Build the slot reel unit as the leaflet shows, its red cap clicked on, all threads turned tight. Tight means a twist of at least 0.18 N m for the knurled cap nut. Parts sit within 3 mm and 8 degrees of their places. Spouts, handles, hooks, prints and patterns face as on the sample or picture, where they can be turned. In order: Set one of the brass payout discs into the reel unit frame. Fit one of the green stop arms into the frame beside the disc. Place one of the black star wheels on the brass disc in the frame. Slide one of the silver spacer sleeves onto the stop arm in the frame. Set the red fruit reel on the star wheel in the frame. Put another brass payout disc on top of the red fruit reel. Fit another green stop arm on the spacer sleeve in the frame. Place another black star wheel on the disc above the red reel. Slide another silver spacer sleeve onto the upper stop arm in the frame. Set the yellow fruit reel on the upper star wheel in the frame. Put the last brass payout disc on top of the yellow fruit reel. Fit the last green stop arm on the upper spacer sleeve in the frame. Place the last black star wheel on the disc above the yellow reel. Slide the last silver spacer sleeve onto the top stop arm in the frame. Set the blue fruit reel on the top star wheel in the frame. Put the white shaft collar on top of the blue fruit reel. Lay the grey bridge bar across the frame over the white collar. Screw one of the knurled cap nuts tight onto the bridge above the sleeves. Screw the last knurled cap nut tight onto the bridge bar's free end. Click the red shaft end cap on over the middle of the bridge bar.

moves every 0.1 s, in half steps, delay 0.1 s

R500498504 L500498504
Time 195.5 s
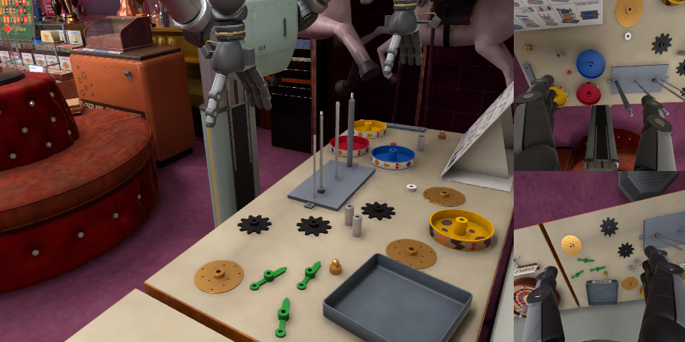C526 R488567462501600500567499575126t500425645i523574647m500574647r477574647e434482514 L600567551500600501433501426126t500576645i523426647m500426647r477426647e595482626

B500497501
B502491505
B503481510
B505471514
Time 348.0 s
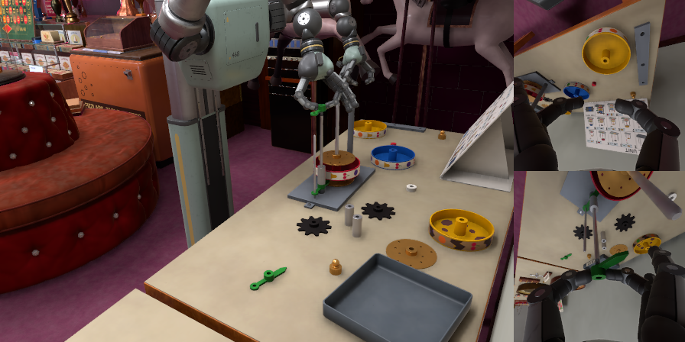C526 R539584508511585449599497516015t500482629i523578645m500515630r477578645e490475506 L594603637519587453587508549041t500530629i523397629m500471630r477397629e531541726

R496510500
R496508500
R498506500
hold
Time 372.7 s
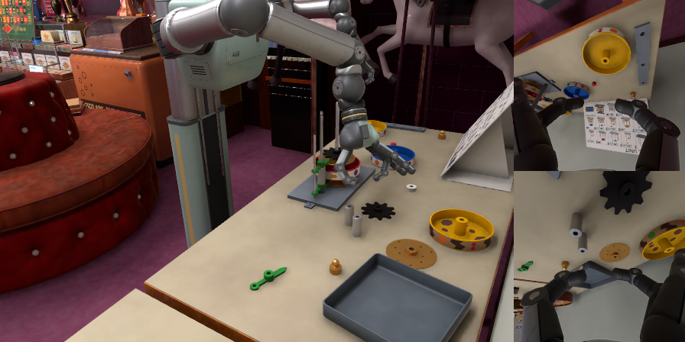C526 R560619467511587451599493511034t500473629i523602629m500525631r477602629e494520477 L594603637519587453587508549041t500530629i523397629m500471630r477397629e531541726

R484548479500520500500
R491536491
R494526498
R496514500
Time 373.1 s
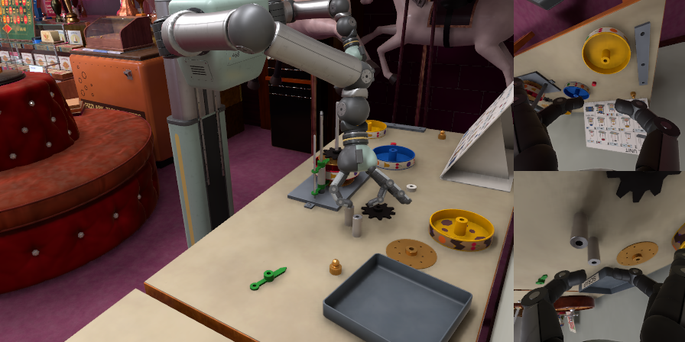C526 R556630461502587450600494493034t500473629i523602629m500525631r477602629e496528477 L594603637519587454587508549041t500530629i523397629m500471630r477397629e531541726

hold
R500500500
hold
hold
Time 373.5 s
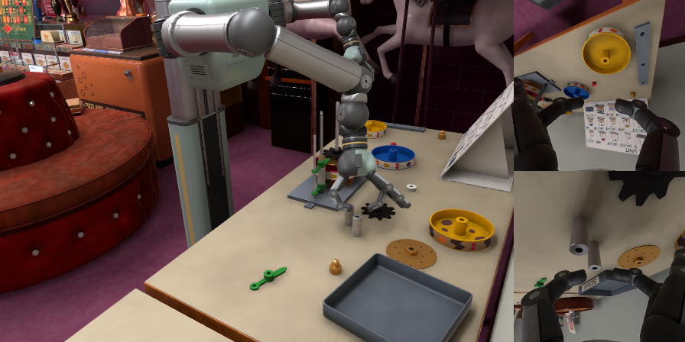C526 R557632461502587450600494494034t500473629i523602629m500525631r477602629e497530477 L594603637519587453587508549041t500530629i523397629m500471630r477397629e531541726

hold
R496498500
R496500500500502500500
R494512496
R491526491
R489536491
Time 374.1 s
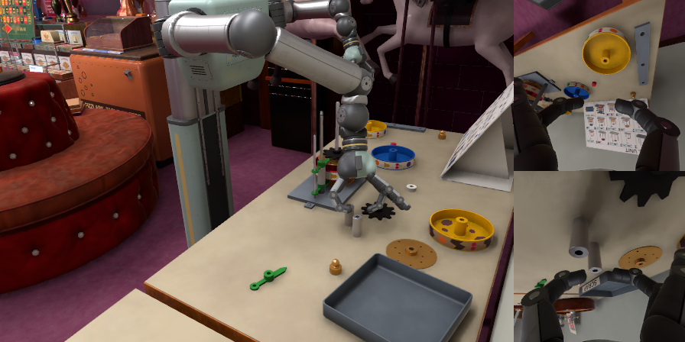C526 R556634460502587450600494493034t500473629i523602629m500525631r477602629e497531477 L594603637519587453587508549041t500530629i523397629m500471630r477397629e531541726

R489538493498500498500
R494530496e504514504
R496522498
hold
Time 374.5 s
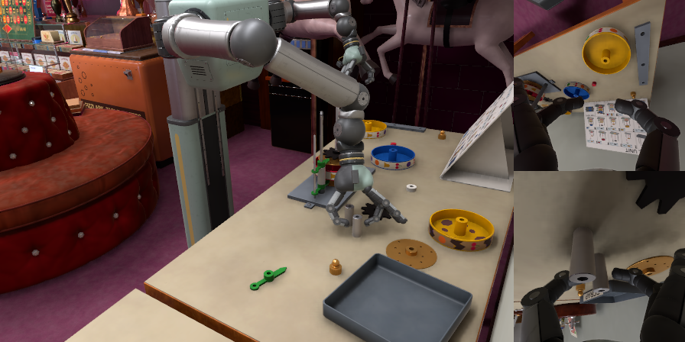C526 R555642459503586449599493493034t500473629i523602629m500525631r477602629e497535477 L594603637519587453587508549041t500530629i523397629m500471630r477397629e531541726

hold
hold
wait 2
R498500498t500502500m500498500
Rt500505500m500495500
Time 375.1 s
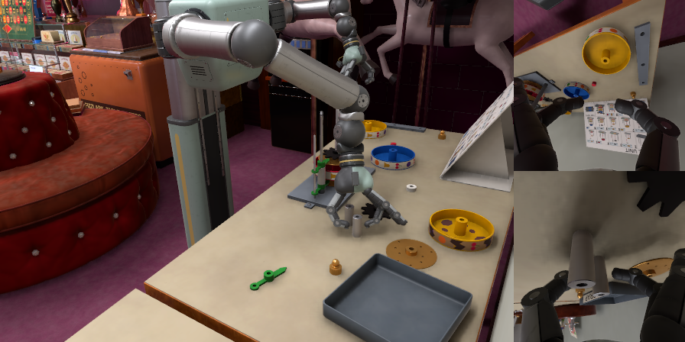C526 R555642459503586449599493493034t500473629i523602629m500525631r477602629e497536477 L594603637519587453587508549041t500530629i523397629m500471630r477397629e531541726

R496502498m500495500
R496500500t500504500m500495500
Rt500503500m500495500
Rt500503500m500495500
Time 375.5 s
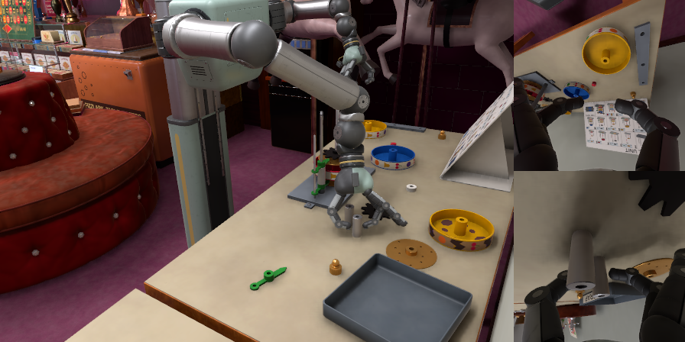C526 R555643459502586449599493493025t500477629i523602629m500520631r477602629e497536477 L594603637519587453587508549041t500530629i523397629m500471630r477397629e531541726

Rt500503500m500495500
Rt500504500m500495500
Rt500499500m500499500
Rt500506496i500497502m500489494r500498502
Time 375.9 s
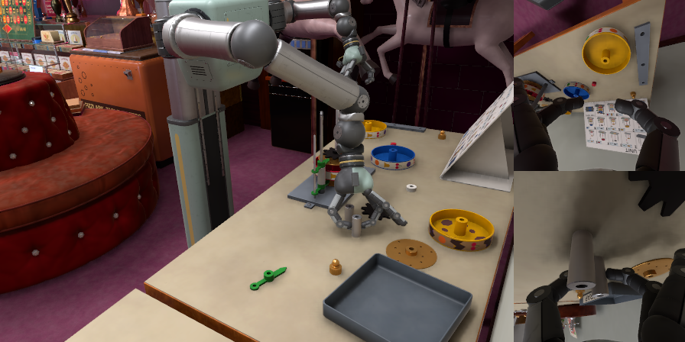C526 R555643459503586449599493493018t500480630i523602629m500515631r477602629e497536477 L594603637519587453587508549041t500530629i523397629m500471630r477397629e531541726

Rt500512492i500494505m500479486r500494505
Rt500518489i500494505m500474480
Rt500517490i500494505r500494505
R496500498t500518489i500494505m500473480r500494505
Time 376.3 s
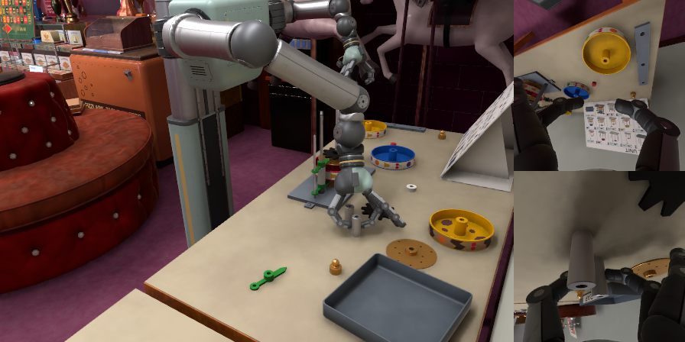C526 R555643459503586449599493493015t500481628i523598633m500514630r477598633e497536477 L594603637519587453587508549041t500530629i523397629m500471630r477397629e531541726

Ri500493505r500493505
Rt500517490i500493504m500474482r500493505
Rt500513493i500493504m500479487r500493504
Rt500510495i500493504m500484491r500493504
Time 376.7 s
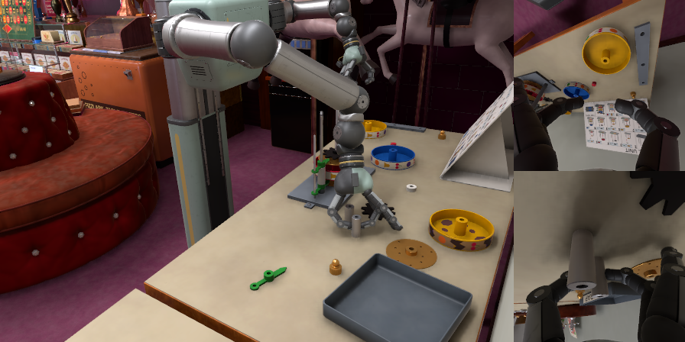C526 R555643458503586449599493493015t500481629i523590639m500514630r477591639e497536477 L594603637519587453587508549041t500530629i523397629m500471630r477397629e531541726

R498492500t500508496i500493504m500486492r500493504
R498482500i500493504r500494503
R498464502i500494503r500495502
R496448504
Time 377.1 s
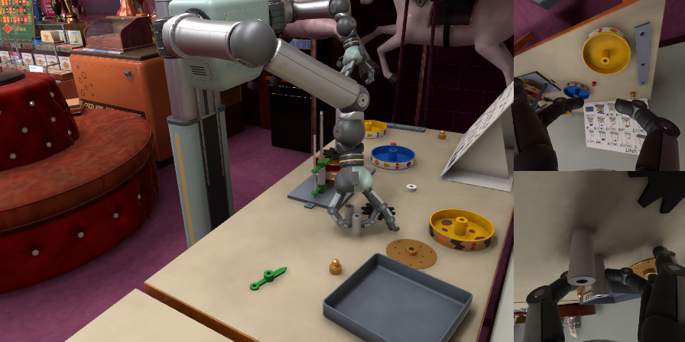C526 R555641458503586449599493493015t500481629i523582643m500514631r477583643e497535477 L594603637519587453587508549041t500530629i523397629m500471630r477397629e531541726

R493432511502498500500i500497501m500485491r500497501
R492418519502494500500t500509496m500484491r500497501e484446495
R490406525500492500500t500510495r500498501e486426503
R487404531500492500500t500511494m500482489e487416511
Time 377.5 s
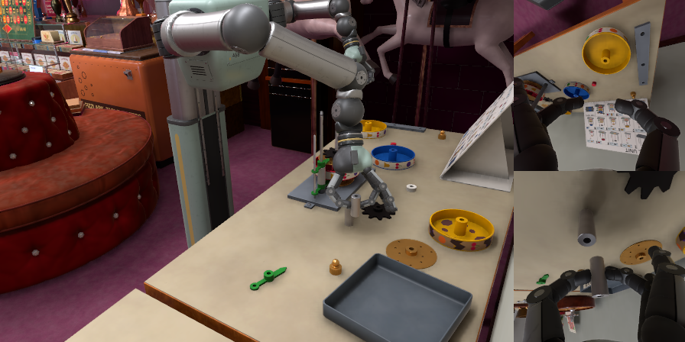C526 R554627461504587450600493495015t500481629i523578645m500514631r477579645e493526475 L594603637519587453587508549041t500530629i523397629m500471630r477397629e531541726

R487402531500492500500t500512494m500480488e483414515
R487402531502492500500t500514492m500478485e480416518
R485404535502492502500t500515491m500476483e478416524
R485408541500490502500t500517490m500473480e479420530
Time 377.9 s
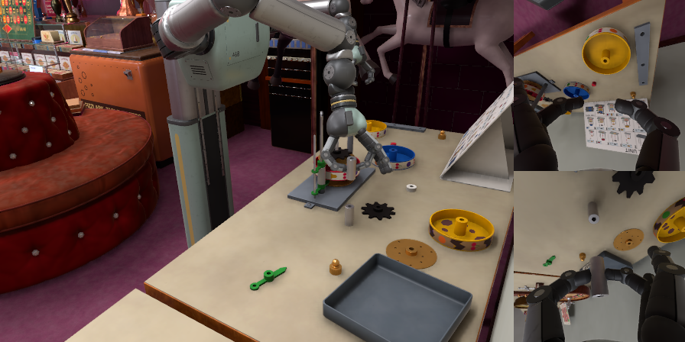C526 R551605468508586450600492502015t500481629i523577645m500514631r477578645e489507478 L594603637519587453587508549041t500530629i523397629m500471630r477397629e531541726

R484412551500490500500t500518489m500472479e479418538
R481422563502492500500e480420545
R478430572502492500500e483420555
R475442582500490500500e488434551
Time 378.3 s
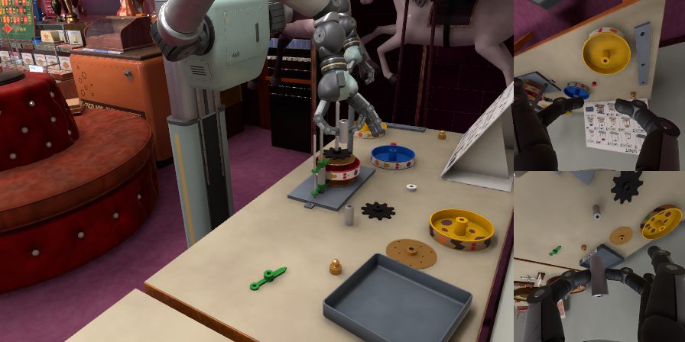C526 R548587479511587451599493509015t500481629i523577645m500514631r477578645e483489486 L594603637519587453587508549041t500530629i523397629m500471630r477397629e531541726

R475452584500490500500e490444551
R475458584502492500500e489444557
R478464576502492500500e490458549
R481472563502494500500e493474534
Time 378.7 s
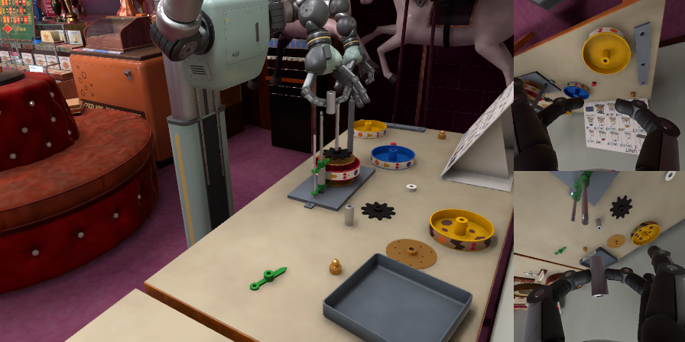C526 R542576497514586452598493516015t500481629i523577645m500514631r477578645e480474498 L594603637519587453587508549041t500530629i523397629m500471630r477397629e531541726

R484482547502496500500t500516490m500474480
R490498527t500513493i500498501m500478485r500497501
R495508514500498500500t500509495i500496502m500483490r500496502
Rt500508496i500498501m500485491r500498501
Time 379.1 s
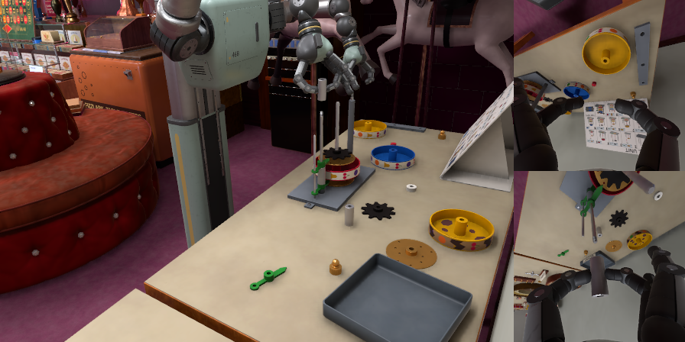C526 R539572508516587452598493520015t500481629i523577645m500514631r477577645e479470503 L594603637519587453587508549041t500530629i523397629m500471630r477397629e531541726

hold
Ri500502499r500502499
hold
R496504498
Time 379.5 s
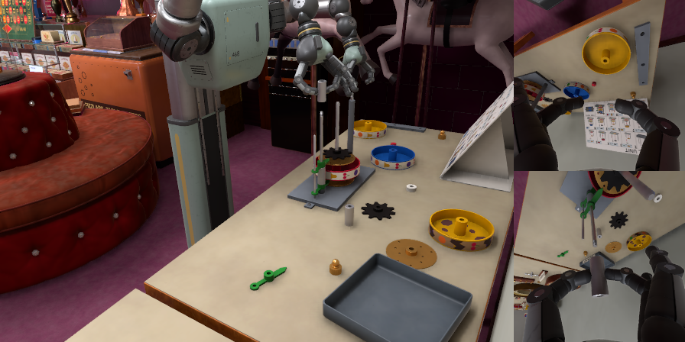C526 R539573508516587452598493520015t500481629i523575646m500514631r477575646e480470503 L594603637519587453587508549041t500530629i523397629m500471630r477397629e531541726

R498514498t500509496m500484490r500501499
R498520498t500510495m500483489
R498520498i500501500
R498514500m500482488r500501500
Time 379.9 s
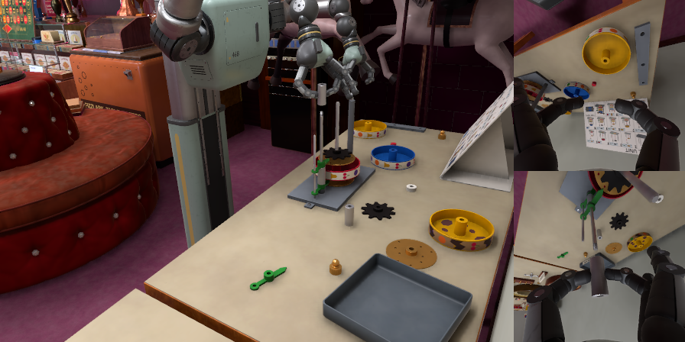C526 R539576508516587453598493520015t500481629i523577646m500514631r477577645e482472503 L594603637519587453587508549041t500530629i523397629m500471630r477397629e531541726

R498506500t500511494
Rm500481487
hold
hold
